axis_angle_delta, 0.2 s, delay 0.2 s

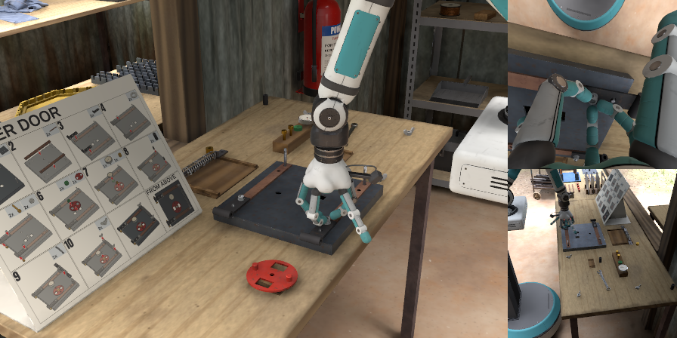R 422 146 43, 0 -1 -100, 67 75 0, 15, tips 0 -15 132, 113 -37 129, 9 12 132, -10 13 132, -112 -36 129. Base. Camera -25 1143 704, 48 -76 -44, -85 -52 -3

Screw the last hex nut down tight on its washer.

position: -0.1 0.0 0.0; rotation: 0.11 0.11 -0.99 3.1; gripper: 0.6; thumb: 0.0 0.5 0.0; index: 0.0 0.0 0.1; middle: -0.3 -0.3 0.0; ring: 0.3 -0.4 0.0; little: 0.0 0.0 0.0
